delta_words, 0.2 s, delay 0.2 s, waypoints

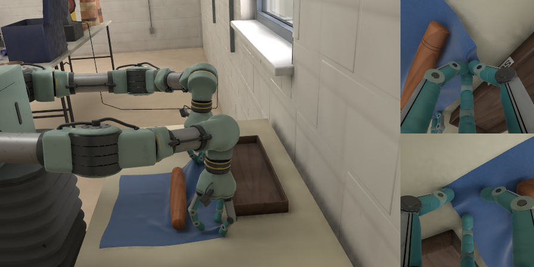R -2 580 822, -10 99 -2, -66 -5 75, 43, tips 0 -30 146, 26 15 147, -25 15 146. L -35 523 1080, -10 99 -1, 41 5 91, 0, tips 0 10 147, 5 -3 147, -5 -4 148. Base. Camera 596, -2 38 92, 100 6 0

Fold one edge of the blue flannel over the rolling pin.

R down 3 tipaway 0 close 8t500504500i495497500m503498500 L right 1 tipaway 0 open 28t500476485i473515477m528517476 B500500500
